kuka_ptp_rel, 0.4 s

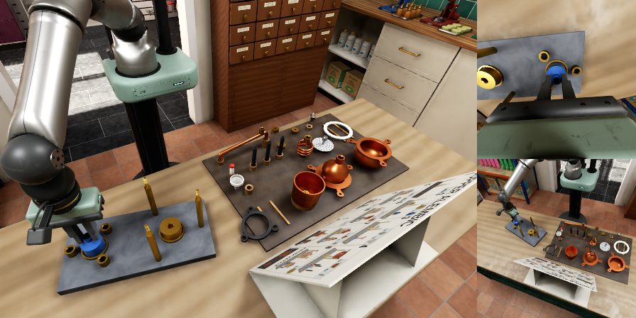R joints 24 60 -4 62 4 59 -13, 647 -291 74, 0 0 -100, -27 -96 0, 19. Torso joints 583. Base. Camera 1053 -181 588, -61 39 -69, 51 86 4

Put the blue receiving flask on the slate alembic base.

GRIP(29.1)
